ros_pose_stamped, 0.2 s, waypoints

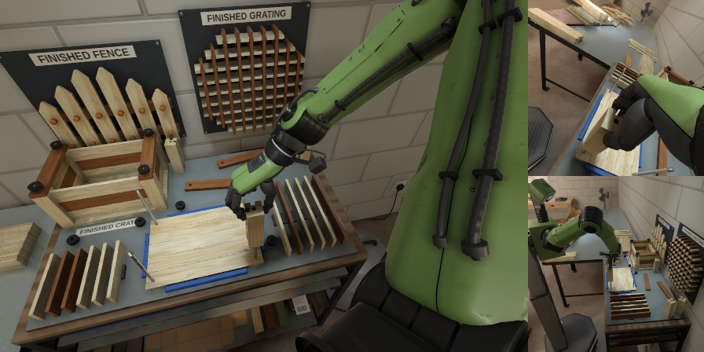R 391 -211 1100, -9 6 -99, 40 92 2, 33, tips 16 21 125, 24 69 126, 6 69 125, -10 43 56. Base. Head -35 47. Camera 115 -46 1553, 56 -39 -73, -58 -82 0
pose: {position: {x: 0.3907, y: -0.2108, z: 1.0996}, orientation: {x: -0.201, y: -0.978, z: -0.019, w: 0.051}}
gripper: {position: 0.0334}
thumb: {thumb_x: 0.0157, thumb_y: 0.0208, thumb_z: 0.1245}
index: {index_x: 0.0238, index_y: 0.0690, index_z: 0.1257}
middle: {middle_x: 0.0059, middle_y: 0.0693, middle_z: 0.1248}
ring: {ring_x: -0.0101, ring_y: 0.0432, ring_z: 0.0560}
base: {forward: 0.0000, left: 0.0000, turn_left: 0.000}
head: {pan: -0.614, tilt: 0.819}

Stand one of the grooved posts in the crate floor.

pose: {position: {x: 0.3914, y: -0.2102, z: 1.0757}, orientation: {x: -0.200, y: -0.978, z: -0.020, w: 0.053}}
gripper: {position: 0.0184}
thumb: {thumb_x: 0.0167, thumb_y: 0.0348, thumb_z: 0.1216}
index: {index_x: 0.0229, index_y: 0.0615, index_z: 0.1240}
middle: {middle_x: 0.0058, middle_y: 0.0634, middle_z: 0.1227}
ring: {ring_x: -0.0101, ring_y: 0.0433, ring_z: 0.0560}
